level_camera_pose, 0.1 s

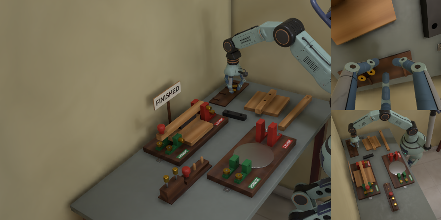R 261 1077 1912, 0 100 -1, -100 0 -10, 36, tips 0 -26 147, 23 13 146, -22 13 147. Base. Camera 1150, -5 52 85, 100 9 0
R565769728500600499400500490036t500500500i500500500m500500500 B500500500

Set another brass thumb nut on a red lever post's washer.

R566770739500600500400500497036i500501500
